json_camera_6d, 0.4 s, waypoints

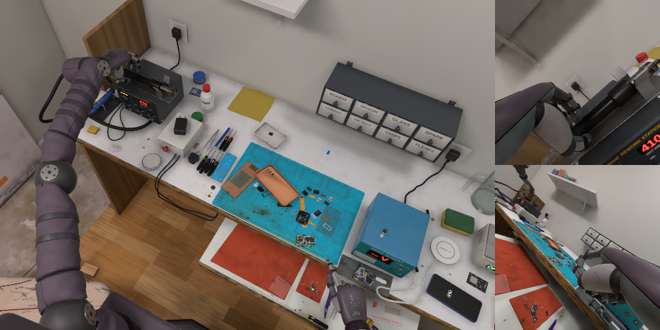R 255 364 1119, -8 -5 100, -1 -100 -5, 0, tips 35 89 106, 29 117 140, 6 32 67, -9 29 61, -21 30 56. L -420 -331 1370, 9 18 98, -52 84 -11, 30, tips 16 -18 140, 21 -63 142, 4 -62 141, -12 -57 133, -27 -58 121. Camera 1932, 6 -54 -84
{"right": {"position": [0.255, 0.364, 1.119], "rotation": [-0.997, 0.017, -0.080, -0.013, -0.999, -0.051], "gripper": 0.000, "thumb": [0.035, 0.089, 0.106], "index": [0.029, 0.117, 0.140], "middle": [0.006, 0.032, 0.067], "ring": [-0.009, 0.029, 0.061], "little": [-0.021, 0.030, 0.056]}, "left": {"position": [-0.420, -0.331, 1.370], "rotation": [0.846, 0.504, -0.173, -0.525, 0.845, -0.106], "gripper": 0.030, "thumb": [0.016, -0.018, 0.140], "index": [0.021, -0.063, 0.142], "middle": [0.004, -0.062, 0.141], "ring": [-0.012, -0.057, 0.133], "little": [-0.027, -0.058, 0.121]}}

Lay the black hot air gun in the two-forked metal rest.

{"right": {"position": [0.255, 0.364, 1.119], "rotation": [-0.997, 0.017, -0.081, -0.013, -0.999, -0.051], "gripper": 0.000, "thumb": [0.035, 0.089, 0.105], "index": [0.029, 0.117, 0.140], "middle": [0.006, 0.031, 0.067], "ring": [-0.009, 0.029, 0.061], "little": [-0.021, 0.030, 0.057]}, "left": {"position": [-0.418, -0.330, 1.370], "rotation": [0.845, 0.504, -0.177, -0.526, 0.844, -0.107], "gripper": 0.043, "thumb": [0.014, -0.013, 0.140], "index": [0.021, -0.071, 0.140], "middle": [0.004, -0.070, 0.141], "ring": [-0.013, -0.076, 0.136], "little": [-0.027, -0.073, 0.121]}}
